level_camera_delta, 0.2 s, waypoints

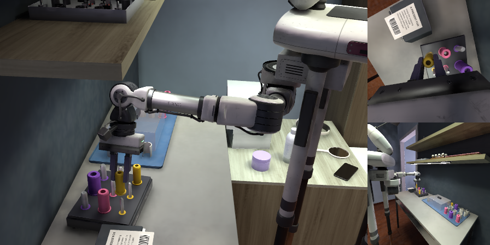R -156 604 831, -6 95 -29, -98 0 19, 24. Base. Camera 1555, 1 46 89, 100 -3 0

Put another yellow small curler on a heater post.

R499512500498500500490 B500500500
